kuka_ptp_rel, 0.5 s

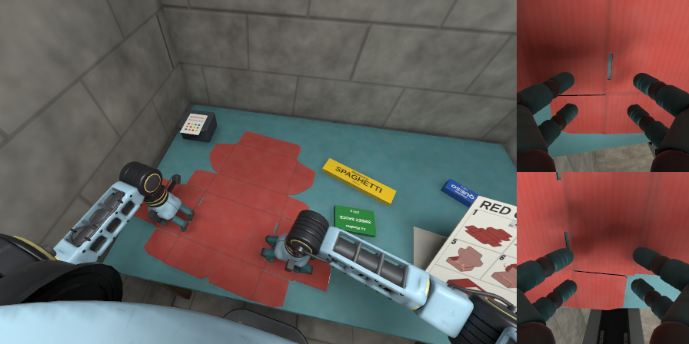R joints 35 22 -79 105 -140 83 -12, 320 8 849, 1 12 -99, -3 -99 -12, 52, tips 19 -34 118, 19 34 119, -19 37 121, -19 -35 120. L joints -20 34 7 113 39 -92 96, 329 349 852, 0 -9 -100, -2 -100 8, 54, tips 19 36 125, 19 -35 126, -19 -34 126, -19 34 126. Torso joints 812. Base. Head 17 54. Camera 125 24 1503, 56 18 -81, 30 -95 0

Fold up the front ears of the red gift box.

R: PTP_REL {A1 -8.85, A2 9.66, A3 -2.03, A4 6.48, A5 -6.47, A6 -15.17, A7 1.01}
R: GRIP(36.6)
R: SET_thumb({thumb_x 0.0, thumb_y 2.5, thumb_z -2.6})
R: SET_index({index_x 0.0, index_y -2.5, index_z -1.5})
R: SET_middle({middle_x 0.0, middle_y -3.5, middle_z -3.1})
R: SET_ring({ring_x 0.0, ring_y 2.5, ring_z -1.7})
L: PTP_REL {A1 -7.95, A2 -0.72, A3 9.42, A4 -6.20, A5 9.56, A6 4.42, A7 -13.56}
L: GRIP(49.2)
L: SET_thumb({thumb_x 0.0, thumb_y 4.7, thumb_z -4.8})
L: SET_index({index_x 0.0, index_y -8.8, index_z -3.9})
L: SET_middle({middle_x 0.0, middle_y -9.5, middle_z -4.1})
L: SET_ring({ring_x 0.0, ring_y 9.2, ring_z -3.8})
